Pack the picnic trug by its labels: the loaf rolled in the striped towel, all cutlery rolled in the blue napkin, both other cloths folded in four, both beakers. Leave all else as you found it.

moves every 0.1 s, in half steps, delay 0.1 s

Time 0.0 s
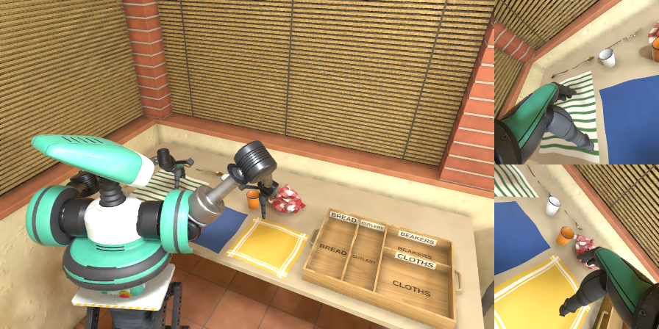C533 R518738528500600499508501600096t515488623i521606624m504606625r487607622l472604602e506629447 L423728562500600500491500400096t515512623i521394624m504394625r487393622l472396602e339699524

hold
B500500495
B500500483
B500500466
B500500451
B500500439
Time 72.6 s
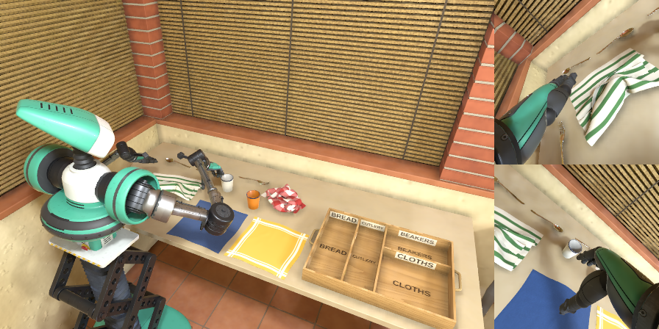C533 R454741583500600500544500590096t515490623i521604625m504604626r487605622l472603603e474712482 L368747611500600500472500404030t556396575i527357597m504347602r482355598l460377585e287736567

Lt507506504i499505505m500502502
Lt522531520i497511512m500513512r501505506l501501502
Lt514561538i496526522m499524518r503515514l503504506
Lt482586545i496528520m499533517r504523517l507511512
Lt441587532i497520513m500533512r504530517l509512512
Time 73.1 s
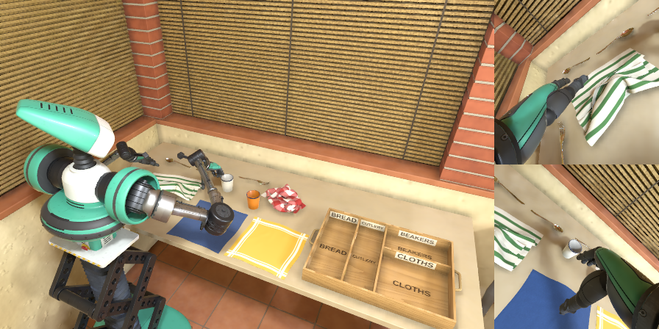C533 R454741583500600500544500590096t515490623i521604625m504604626r487605622l472603603e474712482 L368747611500600500472500404052t576437602i523374614m504365617r484365608l462380589e287736567

Lt449558513i498514507r502520510l508513511
Lt466530499m500511502r501514505l505508506
Lt487511497m500504501l503505504
Li500502501m500502500
L504502501500496500500
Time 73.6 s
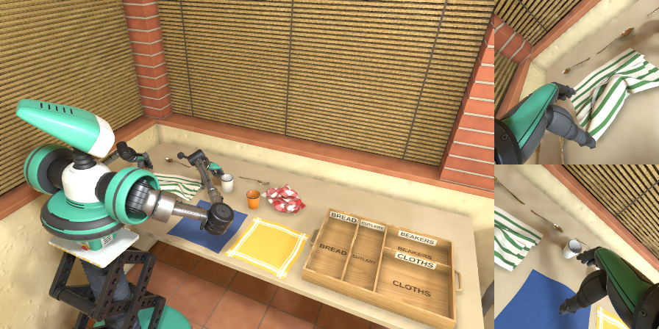C533 R454740583500600500544500590096t515490623i521604625m504604626r487605622l472603603e474712482 L368747611500600500472500404096t517511623i521394624m504393625r487393621l471396602e287736567

L510506502500492500500t499499500i500502501m500502500r500502501l500501501
L517512505500488500500
L522516503500484500500t500498501i500502501m500503500r500503500l500502501
L526518504500482500500m500502500
L528518504500480500500t500498501i500503501m500503500r500502500l500501501
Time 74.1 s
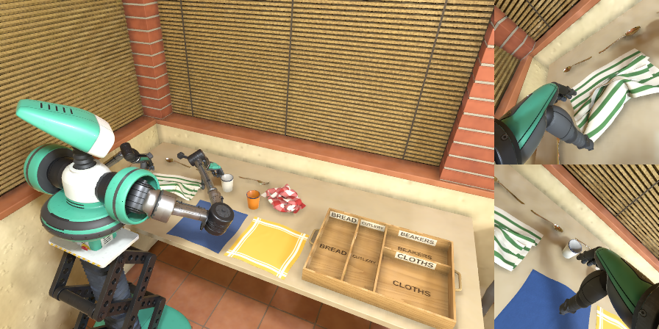C533 R454741583500600500544500590096t515490623i521604625m504604626r487605622l472603603e474712482 L372750612500600499482499402096t515510624i521396625m504396625r487396622l472399604e294738567

L530520505500478500500i500501500
L528520504502478500500t500497500m500502500r500503500l499500500
L528520504502480500500t500496501r500502500
L530520505500480498500t500494501i500499499m500502500r500503500l500501501
L530522505500478498500t500499500i500499499m500502500
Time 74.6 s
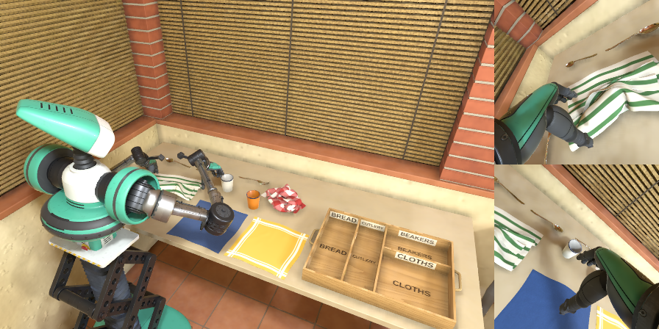C533 R454740583500600500544500590096t515490623i521604625m504604626r487605622l472603603e474712482 L379755613500600500501500400090t515506625i521402627m504399625r487399622l472400605e305740567

L528522504500480500500t500498499m500504500r500503500l501502501
L522526503500484500500i500497498
L514532502500490500500t500498500m500504500r500503500l500502501
L506536501
L502534500500498500500t500498500i501498498m500502500r500503500l500502501
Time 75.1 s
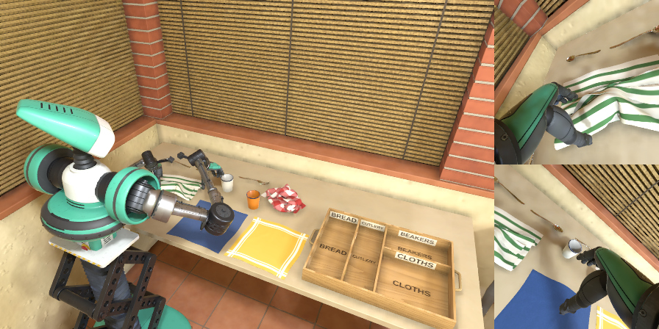C533 R454741583500600500544500590096t515490623i521604625m504604626r487605622l472603603e474712482 L385762614500600500515500401083t515503624i520405627m504404625r488403622l472403606e311741565

L500528500t500495500i500493498
L500520500t499499500i500494498
Li500501499
hold
Li500505500
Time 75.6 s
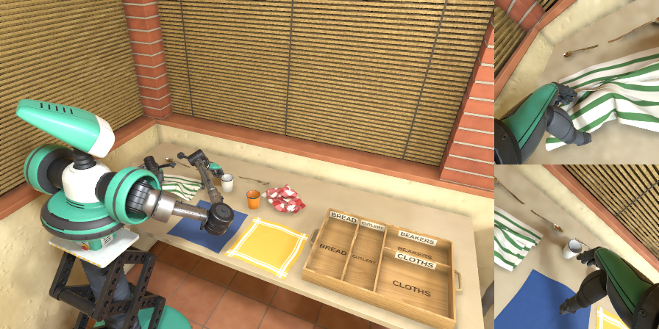C533 R454741583500600500544500590096t515490623i521604625m504604626r487605622l472603603e474712482 L385768614500600499516499401083t515500625i521400625m504405625r488405622l472404607e311742563

Lt500497500i500499500m500501500
L500500500t501500500i500502500
L500504500i500502500
L500508500t500502500
L500510498
L500510498
L500512500
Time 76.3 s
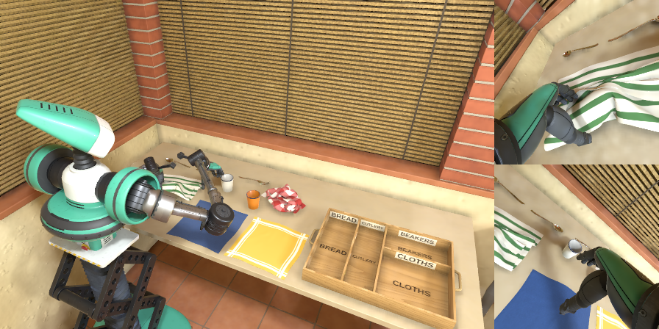C533 R454741583500600500544500590096t515490623i521604625m504604626r487605622l472603603e474712482 L385770614500600500515500401080t515501625i521406625m504406625r488405622l472404607e310742563

L500512500
L500512500e493500503
L500510500502500500500
L500510500
L500512500
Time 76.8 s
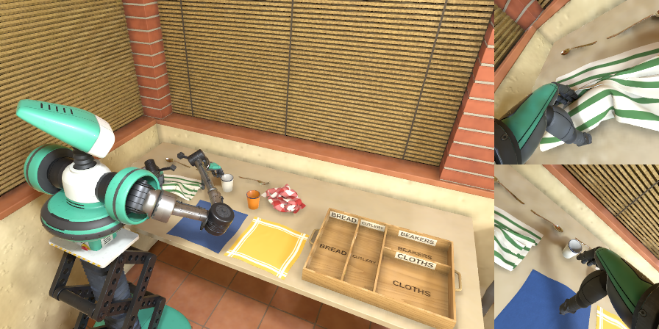C533 R454741583500600500544500590096t515490623i521604625m504604626r487605622l472603603e474712482 L385772614500600500515500401080t515501625i521406625m504406625r488405622l472404607e310742563

L500512500
L500510500
L500508500500500498500
L500506500
hold
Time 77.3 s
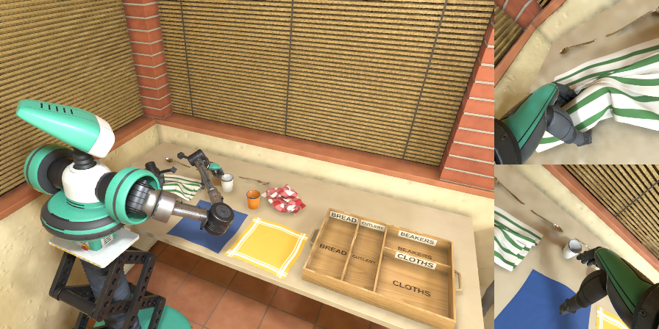C533 R454740583500600500544500590096t515490623i521604625m504604626r487605622l472603603e474712482 L385775614500600500515500401080t515501625i521406625m504406625r488405622l472404607e309743562

hold
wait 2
Lt500496500i500505500m500505500r500505500l500504502
Lt500490500i500510500m500511500r500511500l500509503
Lt500489500i500512500m500512500r500512500l500511502
Lt500489500i500512500m500512500r500512500l500511501
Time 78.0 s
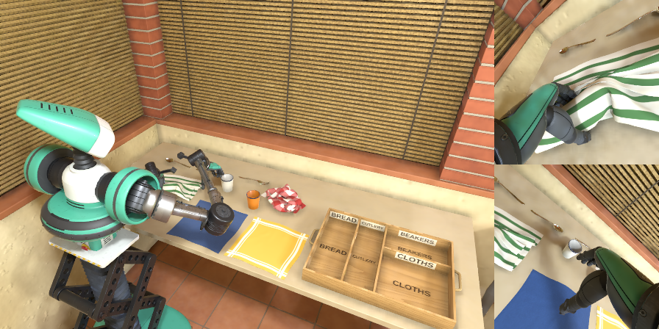C533 R454741583500600500544500590096t515490623i521604625m504604626r487605622l472603603e474712482 L385776615500600500515500401067t515495625i521413625m504413625r488413622l472411609e309743562

Lt500499500i500512500m500512500r500512500l500511500
Lt500501500i500499500m500509500r500506500l500505500
Lt500491500i500501499m500500499r500501500l501500500
Lt500481500i500504499m500500499r500499500l500498500
Lt500476499i500509499m500503498
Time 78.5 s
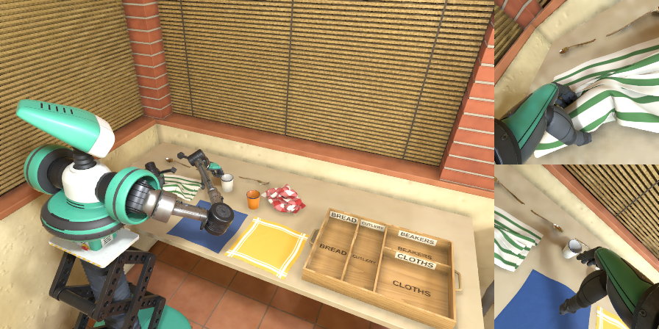C533 R454741583500600500544500590096t515490623i521604625m504604626r487605622l472603603e474712482 L385776614500600500515500401065t516497624i521417625m504418625r487421622l473420609e309743562

Lm500505499
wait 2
L498492498500504500500l500501500
L498482498500506500500
L499472496500510500500
L499464496500512500500
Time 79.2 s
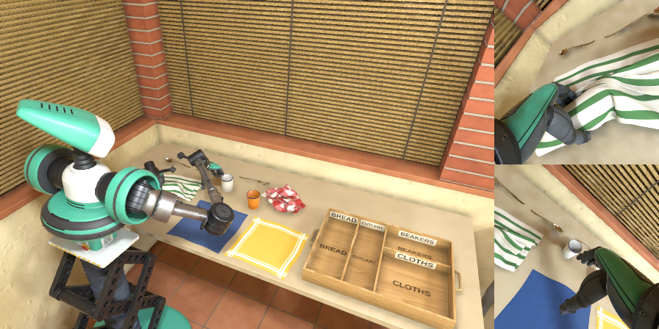C533 R454741583500600500544500590096t515490623i521604625m504604626r487605622l472603603e474712482 L385773614500600500512500401064t515496624i521416625m504417625r487420622l472421609e308743562

L497458493500514500500
L497460493500516500500
L495466491500518502500
L496476489500516502500
L496484487500516500500
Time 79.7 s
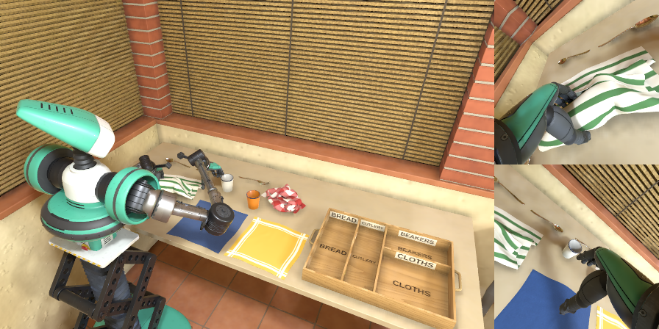C533 R454741583500600500544500590096t515490623i521604625m504604626r487605622l472603603e474712482 L384764612500600500497500400064t515496624i521416625m504417625r487420622l472421609e305741565

L494492485498516500500
L494496485498516500500
L496498485500518500500
L494498485500518500500
L494498485500516500500e475494502
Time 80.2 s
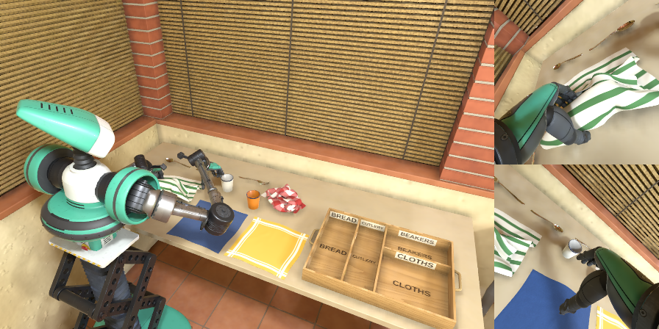C533 R454741583500600500544500590096t515490623i521604625m504604626r487605622l472603603e474712482 L383763609499600500483500401064t515496624i521416625m504417625r487420622l472421609e301741564

L494498485500516498500
L496498485500516500500t501479499
L494498485500516500500
L494498485500516500500
L493502481498516500500
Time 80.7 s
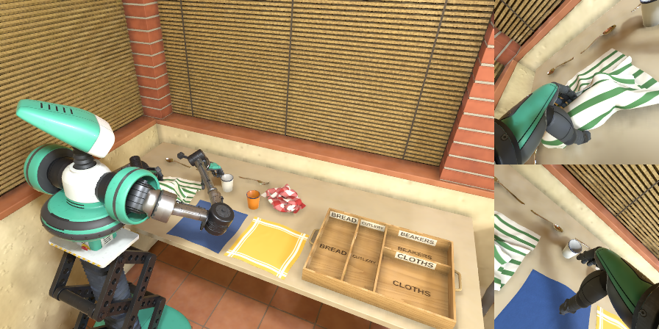C533 R454741583500600500544500590096t515490623i521604625m504604626r487605622l472603603e474712482 L382763604500600500468500405064t515496624i521416625m504417625r487420622l472421609e293740564

L491508478498514500500
L490518474500512500500
L489524470500510500500
L489526470500508500500
L488528472500508500500
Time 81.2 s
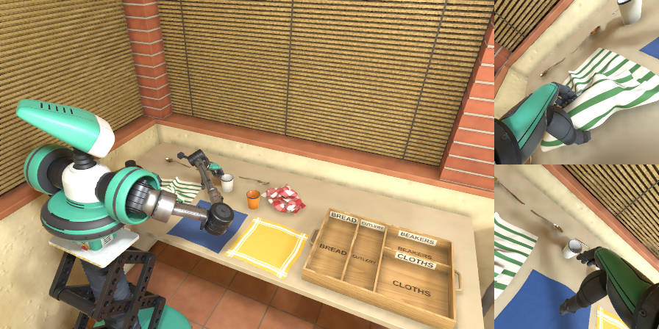C533 R454741583500600500544500590096t515490623i521604625m504604626r487605622l472603603e474712482 L379767597500600500458500409064t515496624i521416625m504417625r487420622l472421609e287740561

L491528478
L494524487
L497520493
L499514496
L498508498
